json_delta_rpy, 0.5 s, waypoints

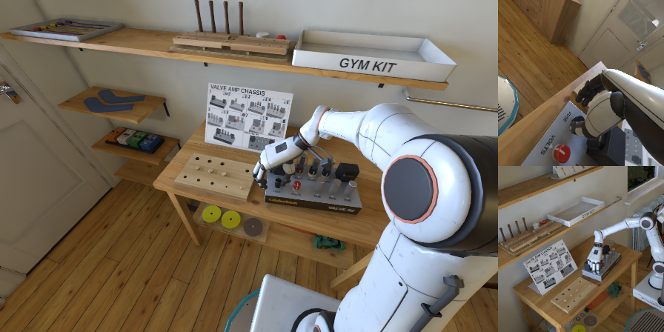R 470 240 99, 0 -1 -100, -34 94 -1, 51, tips 20 26 177, 33 98 178, 9 98 178, -14 57 94, -31 55 85. Base. Head 19 47. Camera 17 182 680, 64 22 -73, 32 -95 0

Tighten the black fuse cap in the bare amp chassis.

{"arm": {"position": {"x": 7.4, "y": 27.9, "z": 2.0}, "rotation": {"roll": 0.5, "pitch": 0.1, "yaw": 0.0}, "grip": 0.35, "thumb": {"thumb_x": 2.3, "thumb_y": 21.1, "thumb_z": -2.8}, "index": {"index_x": 0.0, "index_y": -0.1, "index_z": 0.0}, "ring": {"ring_x": -0.1, "ring_y": 0.6, "ring_z": -0.4}, "little": {"little_x": 0.2, "little_y": 0.1, "little_z": -0.1}}, "base": {"forward": 0.1, "left": -0.3, "turn_left": 0.0}, "head": {"pan": -0.1, "tilt": 0.0}}
